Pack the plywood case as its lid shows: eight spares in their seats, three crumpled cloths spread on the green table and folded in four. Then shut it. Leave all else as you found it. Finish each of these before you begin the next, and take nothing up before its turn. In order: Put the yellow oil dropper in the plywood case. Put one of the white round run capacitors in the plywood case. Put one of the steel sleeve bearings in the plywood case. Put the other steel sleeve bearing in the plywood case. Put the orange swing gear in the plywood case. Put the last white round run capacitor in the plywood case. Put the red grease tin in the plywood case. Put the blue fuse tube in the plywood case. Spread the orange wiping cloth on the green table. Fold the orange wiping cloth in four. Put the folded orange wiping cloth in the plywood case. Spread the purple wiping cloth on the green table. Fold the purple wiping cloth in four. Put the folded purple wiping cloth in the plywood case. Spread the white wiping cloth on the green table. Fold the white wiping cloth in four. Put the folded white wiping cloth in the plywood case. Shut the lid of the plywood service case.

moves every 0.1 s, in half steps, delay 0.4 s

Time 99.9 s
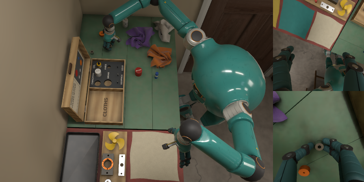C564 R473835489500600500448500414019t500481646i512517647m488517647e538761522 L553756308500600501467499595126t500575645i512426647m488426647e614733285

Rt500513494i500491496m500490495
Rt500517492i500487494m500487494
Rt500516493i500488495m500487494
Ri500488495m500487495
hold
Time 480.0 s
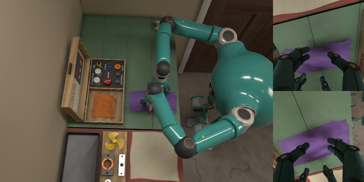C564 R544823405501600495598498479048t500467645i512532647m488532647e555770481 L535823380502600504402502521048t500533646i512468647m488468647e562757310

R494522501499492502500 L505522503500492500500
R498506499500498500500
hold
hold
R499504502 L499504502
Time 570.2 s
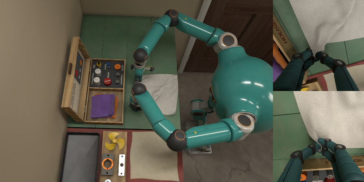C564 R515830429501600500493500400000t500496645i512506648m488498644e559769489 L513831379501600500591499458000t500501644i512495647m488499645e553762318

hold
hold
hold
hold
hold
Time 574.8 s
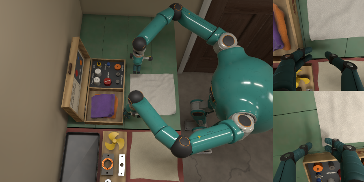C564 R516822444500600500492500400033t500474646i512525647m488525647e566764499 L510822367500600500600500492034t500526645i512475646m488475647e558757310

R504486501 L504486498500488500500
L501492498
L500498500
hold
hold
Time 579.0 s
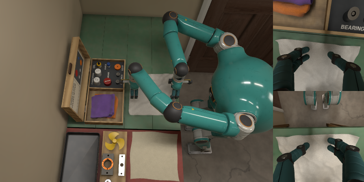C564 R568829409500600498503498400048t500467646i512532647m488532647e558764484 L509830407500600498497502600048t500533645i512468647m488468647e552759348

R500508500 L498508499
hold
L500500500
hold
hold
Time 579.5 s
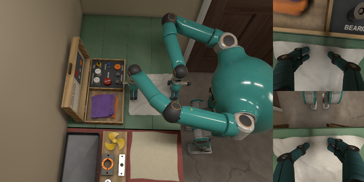C564 R568834409500600498503498400048t500467646i512532647m488532647e557767483 L509834407500600498497502600048t500533645i512468647m488468647e552762349

hold
R498502499
R498504499
R500506500
hold
R500504500
hold
Rt500499500
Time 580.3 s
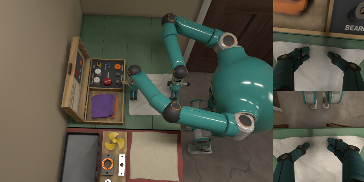C564 R568834409500600498503498400048t500467646i512532647m488532647e557768483 L509834407500600498497502600048t500533645i512468647m488468647e552762349

R500504500498500499500
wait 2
L500502500
L500506500
L500508500
L500508500
L500508500
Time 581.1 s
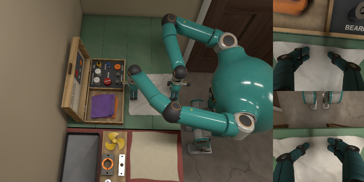C564 R568835409500600498503498400048t500467646i512532647m488532647e557768483 L509835407500600498497502600048t500533645i512468647m488468647e552762349

hold
Lt500496500i500503500m500503500
Lt500490498i500508499m500508499
Lt500484496i500512498m500513498
Lt500485496i500512497m500512497
L500508500t500491498i500509499m500509499
Lt500498501i500504500m500504500
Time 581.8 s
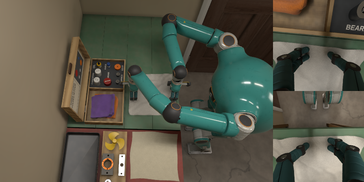C564 R568835409500600498503498400048t500467646i512532647m488532647e557768483 L509835407500600498497502600044t500530645i512470646m488470646e551762349

Lt500502502i500501501m500501501
L499506502
L499508502t500503501i500499501m500499501
Rt500500499 Lt500505502i500496502m500496502
Lt500509502i500494502m500494502
Lt500509502i500493502m500493502
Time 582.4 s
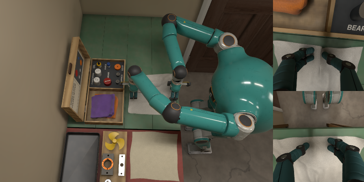C564 R568835409500600498503498400048t500466646i512532647m488532647e557768483 L509836407500600498497502600019t500518643i512481644m488481645e551763349

Rm500500499 Lt500509502i500492502m500492502
R499504502t500500501 L501508498t500508502i500492502m500492502
Lt500508502i500493502m500492502
R500504500 Li500494501
Lt500498500i500501500m500501500
Lt500490498i500507499m500508499
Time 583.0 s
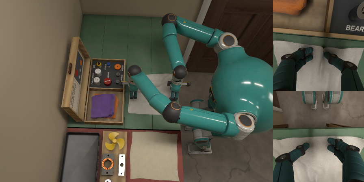C564 R568835409500600498503498400048t500466645i512532647m488532647e557768483 L509835407500600498497502600031t500525644i512477646m488477646e551762349

L501508498t500483495i500513497m500514497
Lt500480492i500516495m500516495
Ri500500499 Lt500483494i500514496m500515496
L500504500t500494499i500507499m500506499
R500502500 L500504500t500502503i500501502m500500502
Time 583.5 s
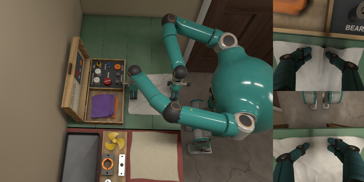C564 R568835409500600498503498400048t500467645i512532647m488532646e557768483 L509835407500600498497502600029t500523644i512477646m488477646e551762349

Rt500500501 L500506500t500504504i500499502m500498502
R500504500i500500501 Lt500505503i500498502m500498502
Rt500500501 Lt500504503i500498502m500497502
Lt500505503i500497502m500497502
Lt500507503i500495502m500494502
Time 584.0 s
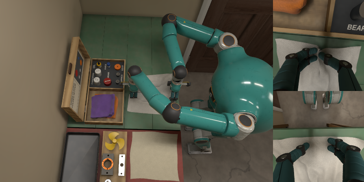C564 R568835409500600498503498400048t500467646i512532646m488532646e557768483 L509836407500600498497502600003t500509642i512489644m488490644e551763349

Lt500510503i500492502m500491502
Lt500511503i500491502m500490502
R499504502 Lt500512503i500491502m500491502
Rt500499500 L498510499t500511503i500492502m500492502
L498508499t500511503i500493502m500493502
R500504500 Lt500510503m500494502
Rt500499500 Lt500500501i500501500m500501500
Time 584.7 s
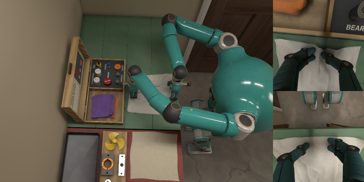C564 R568835409500600498503498400048t500467646i512532647m488532646e557768483 L509836407499600498497502600016t500516644i512483645m488483646e551762349

L501510498t500489497i500508498m500509498
L501508498t500480493i500516495m500516495
Rt500499500 Lt500478490i500517493m500518493
Lt500483492i500515495m500515494
L500504500t500492497i500508498m500507498
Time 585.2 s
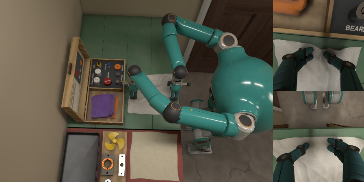C564 R568835409500600498503498400048t500467646i512532647m488532646e557768483 L509835407500600499497501600021t500519645i512481646m488481646e551762349

Rt500499500 Lt500498500i500504500m500502500
L500506500t500500502i500502501m500500501
L500508500t500502502i500500501m500499501
Lt500503502i500499501m500498501
Lt500495498i500506499m500505499
R499504502 Lt500484492i500514495m500514495
Lt500476485i500521490m500520490
Lt500476485i500521490m500520490
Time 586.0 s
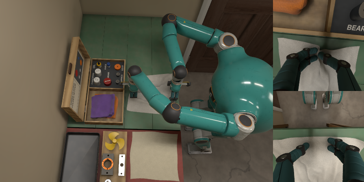C564 R568835409500600498503498400048t500466645i512532647m488532646e557768483 L509836407499600498497502600000t500507642i512490644m488492644e551763349

L500508500i500521490
R500504500 Lm500520490
Li500521490
hold
Lt500476485
Ri500501499
hold
Rt500499501
hold
Ri500500501 L500500500
L500494500
L502484501i500521489
L504468501t500477485i500520490m500520489
L506452499
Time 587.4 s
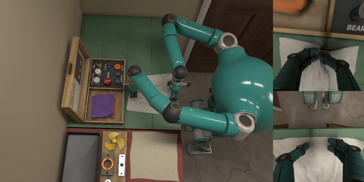C564 R568835409500600498503498400049t500467646i512533646m488532646e557768483 L509836407500600498497502600000t500505642i512491644m488493644e551763349

L507446500
L510444500
L514448500
L517446500
L519448501
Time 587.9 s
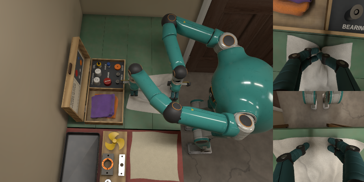C564 R568835409500600498503498400049t500467646i512533647m488532646e557768483 L510828407500600498497502600000t500504642i512494644m488494644e552757348

L519450501
L517458500
Rt500499500 L513468499
L507482500
L503492500
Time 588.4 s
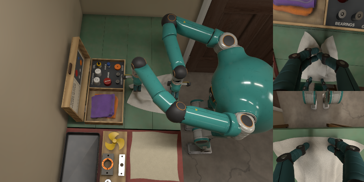C564 R568835409500600498503498400049t500467646i512533647m488532646e557768483 L514814407500600498497502600000t500504642i512494644m488494644e554749345

R500502503
hold
R500504500
hold
hold
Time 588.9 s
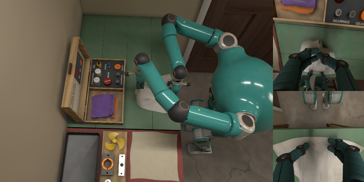C564 R568835409500600498503498400049t500467645i512533647m488532646e557768483 L517807407500600498497502600000t500504642i512494644m488494644e555747344

Rt500502500i500498499m500499500
R500506500t500506499i500495499m500496499
Rt500513497i500490498m500490498
Rt500518495i500487497m500487497
Ri500488498m500489498
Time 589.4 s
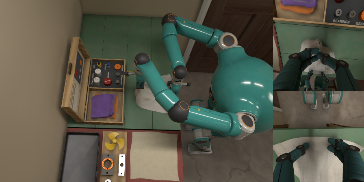C564 R568835409500600498503498400049t500466645i512533647m488532646e557768483 L517807407500600498497502600000t500504642i512494644m488494644e555747344

Rt500507499i500493499
R500502500t500500502i500497501m500498501
R500504500t500497503i500500502
Rm500501502
R502506501t500497502i500501501
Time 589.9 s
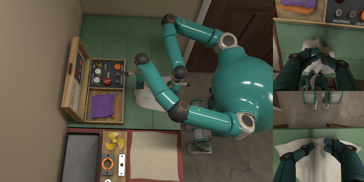C564 R568835409500600498503498400018t500484641i512519644m488519644e557768483 L517808407500600498497502600000t500504642i512494644m488494644e555747344

hold
Rt500496502i500503501m500503501
Rt500492502i500506501m500506501
Rt500490502i500508501m500508501
R499506502t500489502i500508501m500508501
R499506502t500489502i500508501m500507501
Rt500490503i500507502m500506501
R502506501t500491503
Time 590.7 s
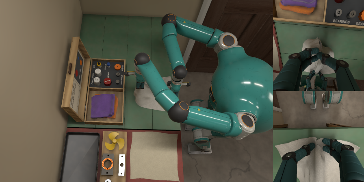C564 R568835409500600498503498400021t500482643i512519645m488520646e557768483 L517808407500600498497502600000t500504642i512494644m488494644e555747344

R502506501t500496502i500500501m500500501
Rt500505499i500495499m500494499
R500506503t500515496i500487497m500486497
Rt500521492i500482494m500482494
Rt500518494i500485496m500485496
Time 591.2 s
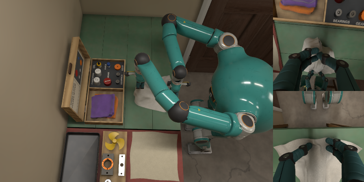C564 R568835409500600498503498400037t500474645i512528647m488528647e557768483 L517808407500600498497502600000t500504642i512494644m488494644e555747344

Rt500508498
R500502500t500499502i500499501m500499501
R500504500t500497503i500501502m500500501
R500506500t500496503i500502502m500502502
Rt500495503i500503502
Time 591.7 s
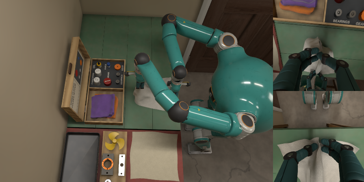C564 R568836409500600498503498400002t500493639i512511642m488512643e557768484 L517808407500600498497502600000t500504642i512494644m488494644e555747344

R500506500i500504502m500503502
Rt500494503i500505502m500504502
Rt500491503i500507502m500507502
R500506500t500489503i500509502m500509502
Rt500489503i500509502
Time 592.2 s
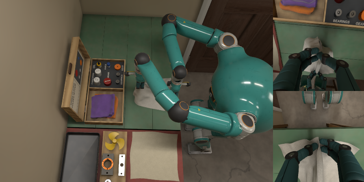C564 R568835409500600498503498400005t500490642i512511644m488512644e557768484 L517807407500600498497502600000t500504642i512494644m488494644e555747344

R502506501t500489503i500508502m500508502
Rt500489503i500507502
R500506503t500489503i500506502m500506502
Rt500490503
Rt500491503
Rt500499501i500499500m500499500
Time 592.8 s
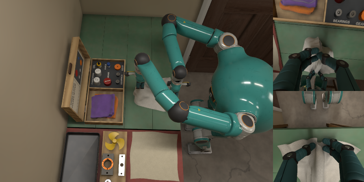C564 R568835409500600498503498400020t500482644i512520646m488520646e557768483 L517808407500600498497502600000t500504642i512494644m488494644e555747344

Rt500505499i500495499m500494498
Rt500510497i500491497m500490497
R500508500
R500504500t500505499i500495499m500495499
R500504500
Rt500499501i500500501m500500501
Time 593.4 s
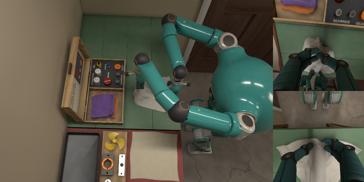C564 R568835409500600498503498400023t500480644i512520646m488520646e557768483 L517808407500600498497502600000t500504642i512494644m488494644e555747344

Rt500498501i500501501
R500506500t500498502m500501501
Rt500495503i500503502m500503502
Rt500498502i500501501m500501501
R500506500t500503500i500497500m500497500
Rt500510496i500491497m500491497
R500504500t500515493i500487495m500486495
Rt500523487i500481492m500480491
R500504500t500521487i500482491m500481490
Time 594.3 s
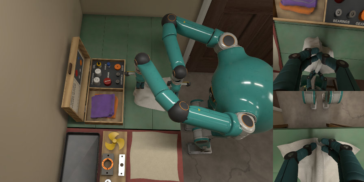C564 R568835409500600498503498400011t500487643i512515645m488514645e557768483 L517807407500600498497502600000t500504642i512494644m488494644e555747344

Rt500521487i500482491m500482491
R500504500t500521487i500482491
hold
hold
R502506501
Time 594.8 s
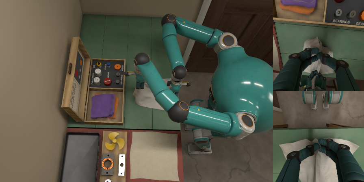C564 R568836409500600498503498400000t500495640i512508643m488507643e557769483 L517808407500600498497502600000t500504642i512494644m488494644e555747344

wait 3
R500504500
hold
hold
R502492501 L496498502
R502476501 L492496504
R500460503m500482491 L489494505
R500450503t500521487i500482491 L487492505500502500500
R500446503 L485492507
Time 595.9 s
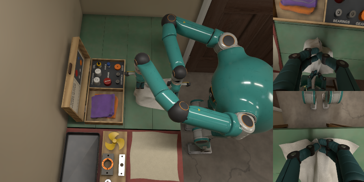C564 R568836409500600498503498400000t500495640i512508643m488507643e557768484 L517808407500600498497502600000t500504642i512494644m488494644e555747345

R500446503503502500500m500481490 L487492508
R501446506i500481491 L490492508500502500500
R501446506500502500500 L491490509
R501446506 L491490509500502500500
R501448506500504500500t500522486e511468508 L492490511
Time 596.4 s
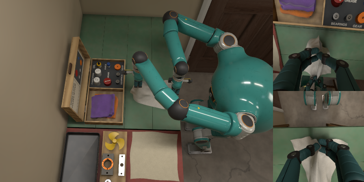C564 R568824410500600498502498400000t500495641i512507643m488506644e559761485 L513806408500600498498502600000t500504642i512494644m488494644e555748349

R501448506e514462505 L490490510500502500500
R501448506500502500500i500481490e514466505 L493490510500504500500
R501458506500502500500e509480504 L494492508
R499470504 L495494507
R500484503
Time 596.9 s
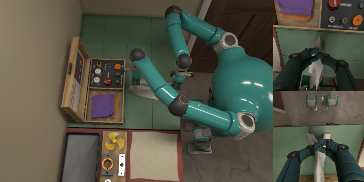C564 R568810411500600498500498400000t500495641i512507644m488506644e562753486 L511803411500600498500502600000t500504642i512494644m488494644e556748353

hold
hold
hold
hold
hold
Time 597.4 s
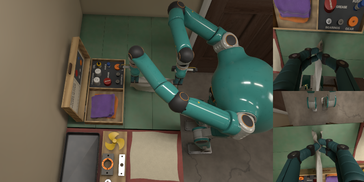C564 R569801412500600498499498400000t500495641i512507644m488506644e563749487 L510802413500600498501502600000t500504642i512494644m488494644e556748356

hold
hold
hold
hold
hold
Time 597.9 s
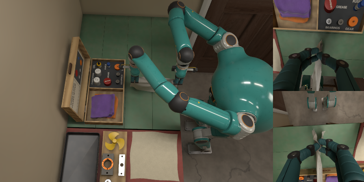C564 R569801412500600499499499400000t500495641i512507644m488506644e563749487 L510802412500600498501502600000t500504642i512494644m488494644e556748356

hold
hold
hold
hold
hold
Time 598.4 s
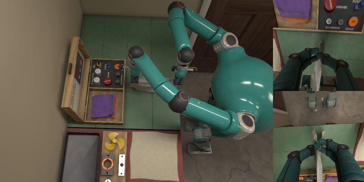C564 R569801412500600499499499400000t500495641i512507644m488506644e563749487 L510802412500600498501502600000t500504642i512494644m488494644e556748356

hold
hold
hold
hold
hold
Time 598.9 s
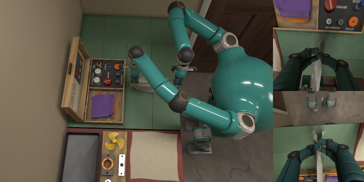C564 R569801412500600499499499400000t500495641i512507644m488506644e563749487 L510802412500600498501502600000t500504642i512494644m488494644e556748356

hold
hold
R500510493 L499510492
R500520483 L499520484
R500528473 L498528474
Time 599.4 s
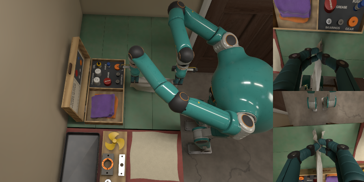C564 R569801412500600499499499400000t500495641i512507644m488506644e563749487 L510802412500600498501502600000t500504642i512494644m488494644e556748356

R500530468 L497530466
R500528461 L496528461
R501524457 L498522457
R501520454 L498520454e498496454
R501520454 L498520454
